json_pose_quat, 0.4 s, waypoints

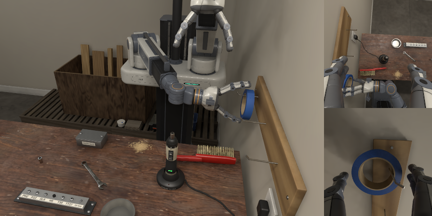R 527 331 1159, -1 100 -5, -10 5 99, 126, tips 0 -75 145, 12 74 147, -12 74 147. L 659 170 1408, 44 0 -90, 0 -100 0, 126, tips 0 75 145, 12 -74 147, -12 -74 147. Camera 1347 184 1613, -84 -16 -53, -19 98 1
{"right": {"position": [0.527, 0.331, 1.159], "rotation": [0.032, -0.039, 0.723, 0.689], "gripper": 0.126, "thumb": [0.000, -0.075, 0.145], "index": [0.012, 0.074, 0.147], "middle": [-0.012, 0.074, 0.147]}, "left": {"position": [0.659, 0.170, 1.408], "rotation": [0.000, -0.975, 0.000, -0.223], "gripper": 0.126, "thumb": [0.000, 0.075, 0.145], "index": [0.012, -0.074, 0.147], "middle": [-0.012, -0.074, 0.147]}}

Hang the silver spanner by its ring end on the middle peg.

{"right": {"position": [0.526, 0.260, 1.159]}}
